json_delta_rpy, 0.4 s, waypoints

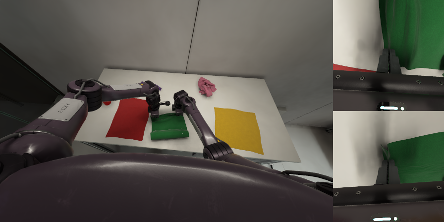R 530 -39 895, 0 0 -100, -99 -16 0, 2. L 500 116 895, 0 0 -100, -99 -16 0, 2. Base. Head 5 60. Camera 124 7 1639, 49 4 -87, 9 -100 0

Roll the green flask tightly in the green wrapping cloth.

{"right": {"position": {"x": -8.7, "y": -2.1, "z": 33.1}, "rotation": {"roll": -0.1, "pitch": -0.1, "yaw": 0.0}, "grip": 0.03}, "left": {"position": {"x": -7.3, "y": 0.2, "z": 33.4}, "rotation": {"roll": 0.2, "pitch": 0.0, "yaw": 0.1}, "grip": 0.03}, "head": {"pan": 0.1, "tilt": -0.1}}
